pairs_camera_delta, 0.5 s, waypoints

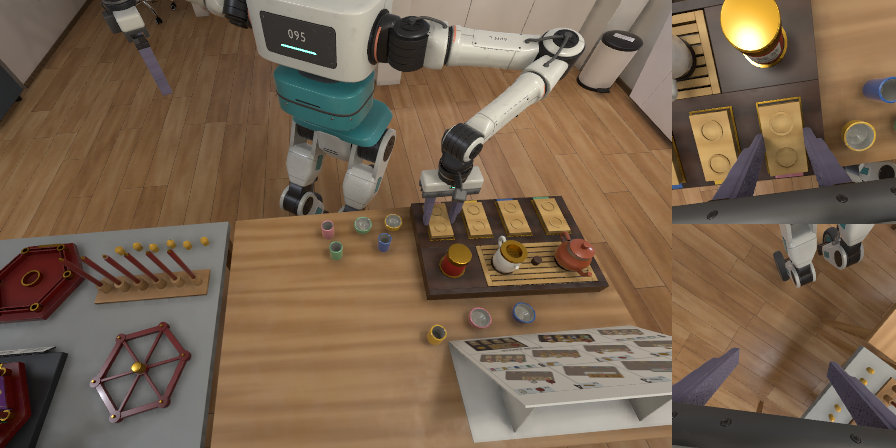R -459 -383 851, 4 55 83, 52 70 -49, 128. L 271 -15 868, 7 57 82, -100 8 4, 55. Base. Camera 783, -3 -55 -83

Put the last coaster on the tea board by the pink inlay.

L: position x=+1 y=+3 z=+2 rotation rx=+1.3 ry=-1.9 rz=+1.2 grip=+12 | base forward=+0 left=+0 turn_left=+0.0
